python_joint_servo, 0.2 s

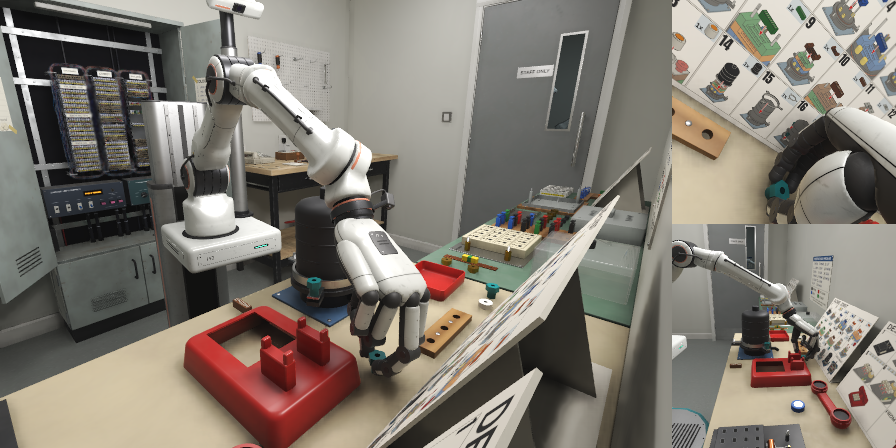R joints 1 40 76 -25 35 0, 825 -38 36, -5 -17 -98, 100 -3 -5, 15, tips 21 50 176, 34 87 177, 9 87 177, -14 61 80, -31 59 72. Torso joints 465. Base. Camera 1123 -361 361, -74 61 -29, 63 77 1
arm.servo_j([0.019, 0.700, 1.330, -0.439, 0.608, -0.003])
arm.gripper.move(0.015)
arm.move_thumb(0.021, 0.050, 0.176)
arm.move_index(0.034, 0.087, 0.177)
arm.move_middle(0.009, 0.087, 0.177)
arm.move_ring(-0.014, 0.061, 0.080)
arm.move_little(-0.031, 0.059, 0.072)
torso.move(0.465)
base.move(0.000, 0.000, 0.000)

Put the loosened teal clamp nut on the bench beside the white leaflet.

arm.servo_j([0.018, 0.706, 1.338, -0.449, 0.588, 0.017])
arm.gripper.move(0.001)
arm.move_thumb(0.022, 0.069, 0.170)
arm.move_index(0.032, 0.077, 0.174)
arm.move_middle(0.008, 0.076, 0.173)
arm.move_ring(-0.015, 0.061, 0.079)
arm.move_little(-0.030, 0.059, 0.073)
